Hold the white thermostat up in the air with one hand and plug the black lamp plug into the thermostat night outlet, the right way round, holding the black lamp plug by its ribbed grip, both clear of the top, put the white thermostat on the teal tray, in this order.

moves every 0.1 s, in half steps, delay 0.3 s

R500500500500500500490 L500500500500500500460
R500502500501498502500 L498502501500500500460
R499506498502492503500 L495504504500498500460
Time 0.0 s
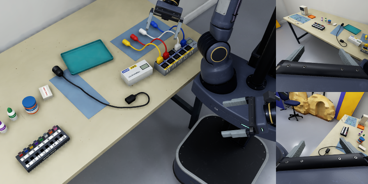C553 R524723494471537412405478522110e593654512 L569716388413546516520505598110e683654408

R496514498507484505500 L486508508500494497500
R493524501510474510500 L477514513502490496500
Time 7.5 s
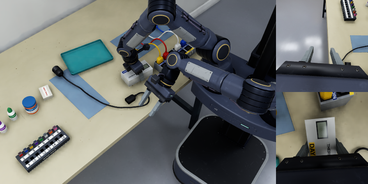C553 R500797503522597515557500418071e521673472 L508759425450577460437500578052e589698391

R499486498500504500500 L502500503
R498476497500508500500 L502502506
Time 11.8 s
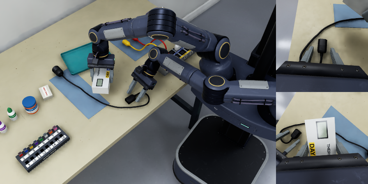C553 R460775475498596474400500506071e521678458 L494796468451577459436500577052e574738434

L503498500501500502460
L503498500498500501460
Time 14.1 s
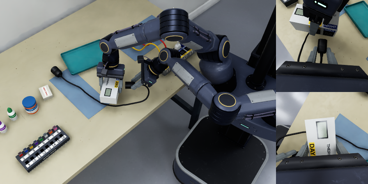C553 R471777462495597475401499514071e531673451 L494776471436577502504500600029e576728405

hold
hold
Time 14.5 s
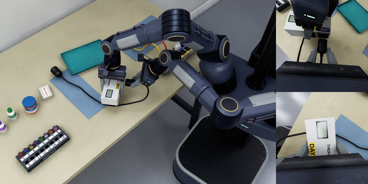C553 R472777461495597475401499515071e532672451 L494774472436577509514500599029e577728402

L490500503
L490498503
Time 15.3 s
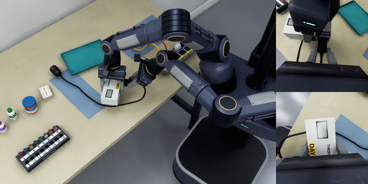C553 R472777461495597475401499515071e532672451 L491774472436576509514500599029e576729405

hold
R504498499 L497498500
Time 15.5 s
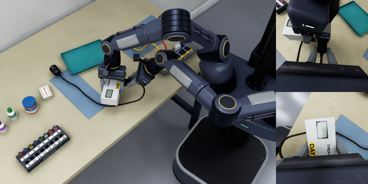C553 R472777461495597475401499514071e532672451 L490774472436576509514500599029e576729405

R507498499499502498500 L493496501501502502500
R509498498500504497500 L491496502
R512498499 L490496500501500504500
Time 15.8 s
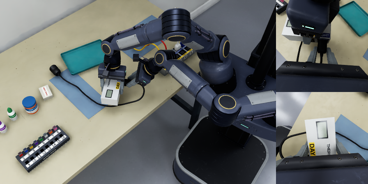C553 R472777461495597475401499514071e532672451 L490774472436576509514500599029e576729405

R513498497498506497500 L490496500
R516500498 L488496501
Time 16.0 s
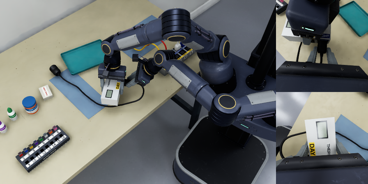C553 R472777461495597475401499514071e532672451 L489774472436576510514499599029e576729406

R518500496498508494500 L488494501501500504500
R519500495499510493500 L486494501501500507500
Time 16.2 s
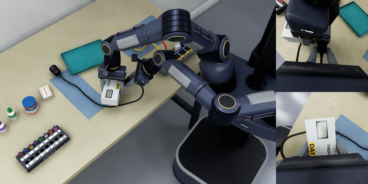C553 R472777461495597475401499514071e532672450 L488774472436576510514499599029e576729406

R520500497499512493500 L483494501
R523502494498514494500 L483494501
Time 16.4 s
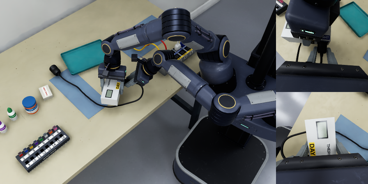C553 R472777461495597475401499515071e532672451 L488774472436577510514499599029e575729406

R526502495497516492500 L480494500502500509500
R525502496498518491500 L479492499
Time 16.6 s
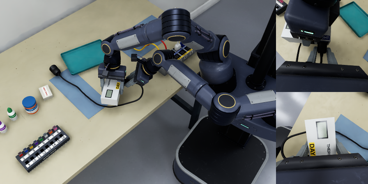C553 R472777461495597475401499516071e532672450 L488774472436576509514500599029e575729407

hold
L480492498
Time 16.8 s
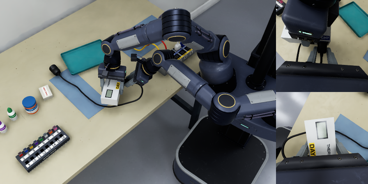C553 R472777461495597475402500518071e533672450 L487774472436576509514500599029e575729407

hold
R526504497
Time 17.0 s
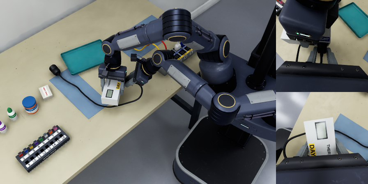C553 R472777461495597475402500520072e533672450 L487774473436576510514499599029e575729407

hold
hold
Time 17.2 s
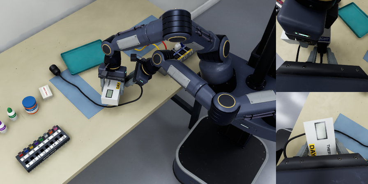C553 R472777461495597475402500521072e533672450 L487774473436576510514499599029e575729407

R517502499498508497500 L486494498499498506500
R511500501499504498500 L490496497500500503500
R507500502498500501500 L496496498
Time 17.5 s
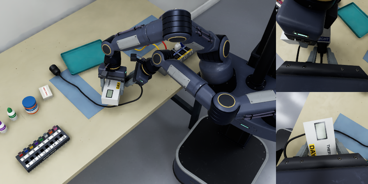C553 R472777461495597475402501521072e533672450 L487774473436576510514499599029e575729407

R504498502500496503500 L500498497501500502500
R500496503501494504500e498504497 L504498499500498500500
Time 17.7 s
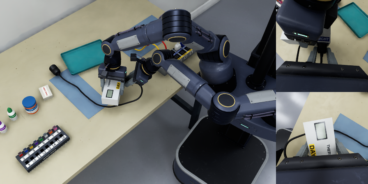C553 R472777461495597475402501521072e532672450 L487774473436576509514500599029e575729407

R498496504500494503500 L506498501
R497496502500496503500 L507500502
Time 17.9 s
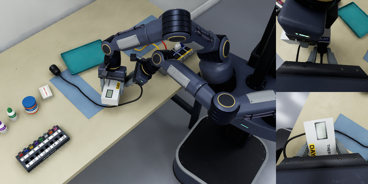C553 R472777461495597475402500519072e532672450 L487774473436576510515499599029e575729407

hold
hold
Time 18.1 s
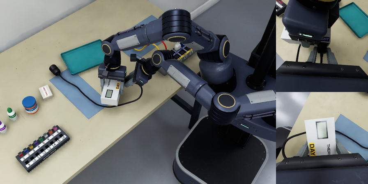C553 R472777461495597475401499516071e532672450 L487774473436576509514499599029e575729407

hold
R500496500 L506498501
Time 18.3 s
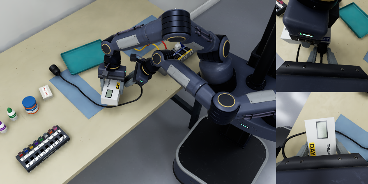C553 R472777461495597475401499516071e532672450 L487774473436576509514500599029e575729407

R501496502500500500500 L503498500500500500510
R503496500 L504498502500500500508
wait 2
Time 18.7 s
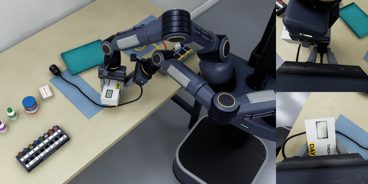C553 R472777461495597475401499515071e532672450 L487774473436576509514500599029e575729407

L504496499
L509492498
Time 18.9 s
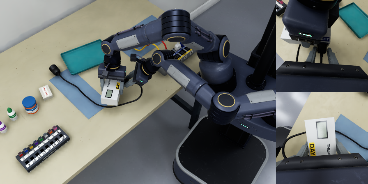C553 R472777461495597475401499516071e532672450 L487774473436576509514499599037e575729407

L516486495
L528478491
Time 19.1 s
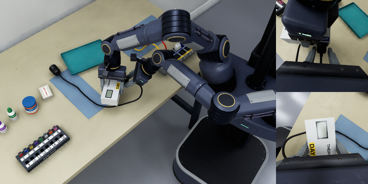C553 R472777461495597475401499516071e532672450 L487774473436576509514500599037e575729407

R502496503 L538472483500500500523
R497498512500502500500 L546474464
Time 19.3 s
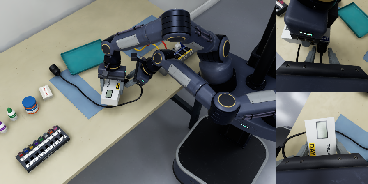C553 R472777461495597475401499516071e532672450 L488774473436576509514500599037e575728407

R490498526500504500500 L552476449e522494434
R479502547500508500500 L551486432
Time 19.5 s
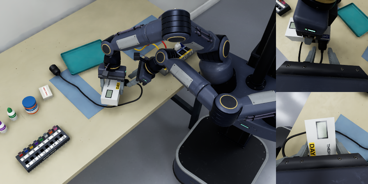C553 R472777461495597475401499516071e532672450 L491771471436576509514500599037e576727404

R471504566500512500500 L546494423
R463506585500514500500 L540498422
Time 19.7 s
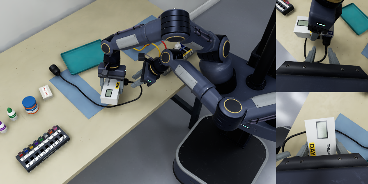C553 R471777463495597475401499517071e531673450 L496768467436576509514500599041e578725399

R458508595501514502500 L535500434
R457508597500516503500e444540539 L524500456e525508460
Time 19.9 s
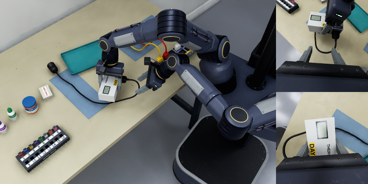C553 R468778469495597475402500520071e529674452 L501767459435576509514499599060e581725390

R456508599498516501500 L517500474
R455508602500516500500 L510500487
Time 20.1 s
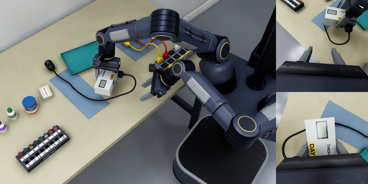C553 R464779478493597475403500525071e523677456 L505767451435576509514499599060e586725382

R456508599500516500500
R456508596501516502500 L503498500
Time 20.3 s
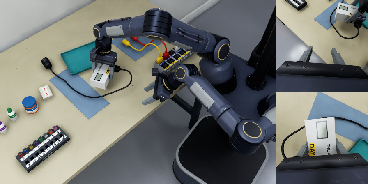C553 R457781492491597475405500532071e514683463 L508767446436576510514499599060e589726376

R456508599501516502500
R459510593498516501500e461560564
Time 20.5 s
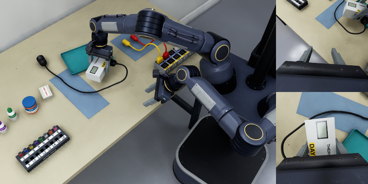C553 R453782500491597476407500537071e511686467 L508767446436576509514499599060e590726375

R461512589498514501500
R467516577501512502500
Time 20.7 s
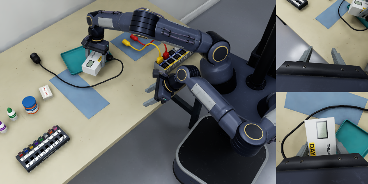C553 R448783511489597477409500542071e506691473 L508767446436576509514499599060e590725375

R473516559501510502500
R484512538
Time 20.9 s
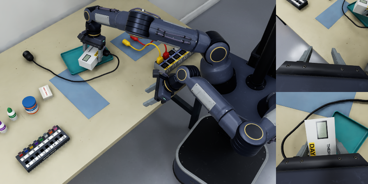C553 R442785523488596477412501548071e500701484 L508767446436576509514499599060e590725375

R493508523
hold
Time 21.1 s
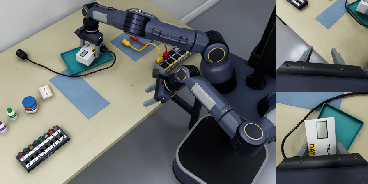C553 R439787529487597477414500551071e499703488 L508767446436576509514499599060e590725375

hold
hold
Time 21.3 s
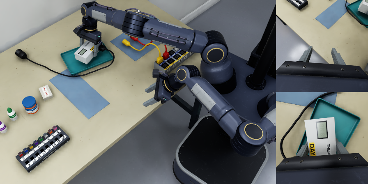C553 R438789533487597478415500552071e498707492 L508767446436576509514499599060e590725375

R501502502500502500500
R501510502
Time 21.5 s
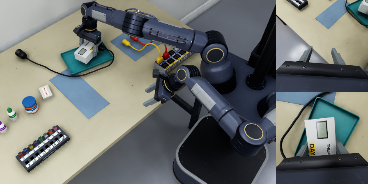C553 R437789533486597478415500552071e498708493 L508767446436576509514499599060e590725375

R501518502501500502500
R501522502
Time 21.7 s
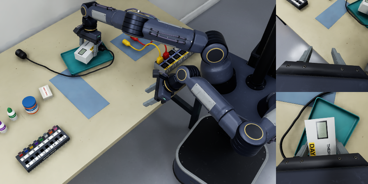C553 R437790533486597478415500552071e498708493 L508767446436576509514499599060e590725375

R501520502
R501512502
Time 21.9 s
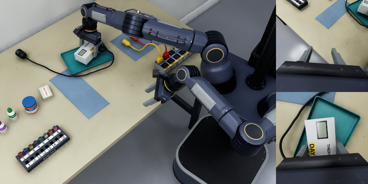C553 R437791533486597478415500553071e498709493 L508767446436576509514499599060e590725375

R503504500
R503500500503502500500
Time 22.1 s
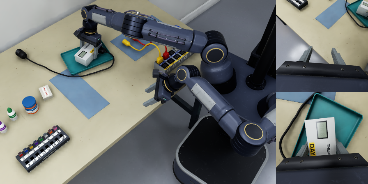C553 R437795533486597478415499552071e497711493 L508767446436576509514499599060e590725375

hold
hold
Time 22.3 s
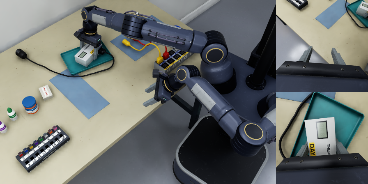C553 R437795534485596478415499552071e497711494 L508767446436576509514499599060e590725375

R503496500500500500500
hold
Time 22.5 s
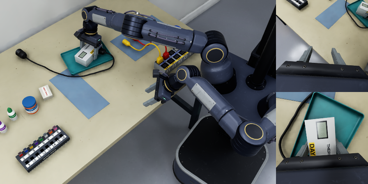C553 R437795534485596478415499553071e497711494 L508767446436576509514499599060e590725375

hold
hold
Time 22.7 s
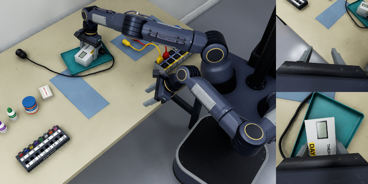C553 R437795534485596478415499553071e497711494 L508767446436576509514499599060e590725375

R503498500500500500514
hold
hold
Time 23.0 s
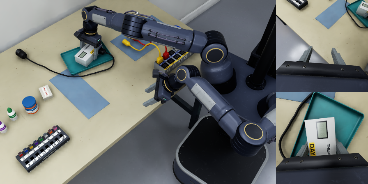C553 R437795534485596478415499553071e497711494 L508767446436576509514499599060e590725375

hold
hold
hold
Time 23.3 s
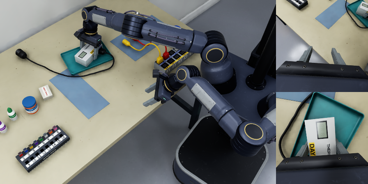C553 R437795534485596478415499553071e497711494 L508767446436576509514499599060e590725375

hold
R503492500
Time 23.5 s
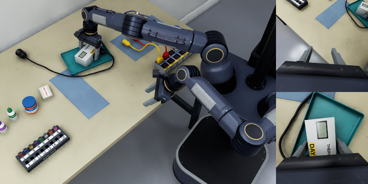C553 R437795534485596478415499553085e497711494 L508767446436576509514499599060e590725375

R504482502503500500500
R505462503
R507442505500500500500
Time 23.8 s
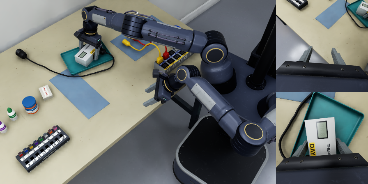C553 R437795534485596478415499553085e497711494 L508767446436576509514499599060e590725375

R507424509
R509412511
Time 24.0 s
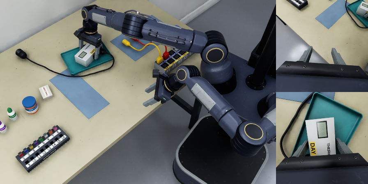C553 R437793534485597479415499553085e497710493 L508767446436576509514499599060e590725375

R509416508
R509424508e511474504
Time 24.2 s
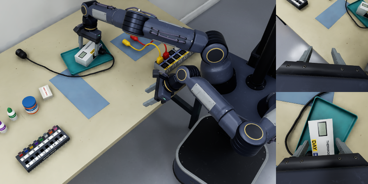C553 R438783535485597479415499553085e499704493 L508767446436576509514499599060e590725375

R507446505
R505468503
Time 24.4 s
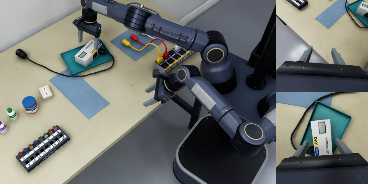C553 R438774536485597479415499553085e501700494 L508767446436576509514499599060e590725375

R504482502
hold
